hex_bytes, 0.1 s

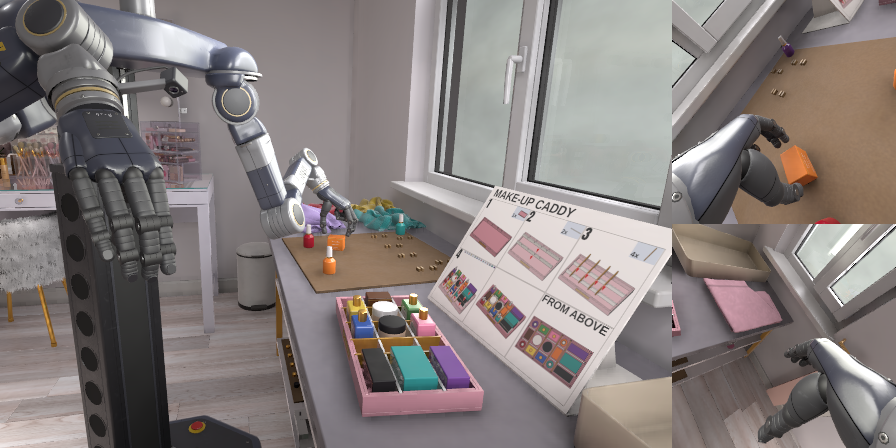R -196 130 412, 0 100 0, 68 0 -73, 96, tips 15 -12 123, 21 106 124, 4 106 125, -13 107 122, -28 104 102. L 10 336 1289, 0 100 0, -98 0 21, 60, tips 15 -9 125, 24 -84 125, 7 -84 125, -10 -40 66, -22 -39 60. Base. Camera 1143, 1 24 97, 100 -2 0

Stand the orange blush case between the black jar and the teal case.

8008008008008008000008008008008008008008008008008008008008008008008008058428008008005E5800800800800800800800800800800800800800800800800800800
